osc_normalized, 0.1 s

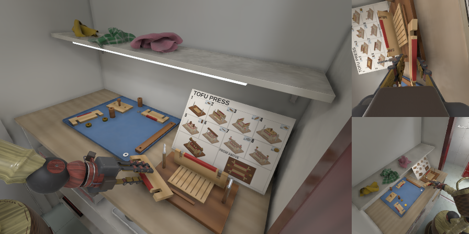R 506 -236 65, 83 -15 -54, -54 9 -84, 37. Base. Camera 278 -572 554, 64 56 -52, 69 -72 6

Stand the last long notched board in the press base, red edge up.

[0.000, 0.000, 0.000, 0.000, 0.000, 0.000, 0.98, 0.000, 0.000, 0.000]
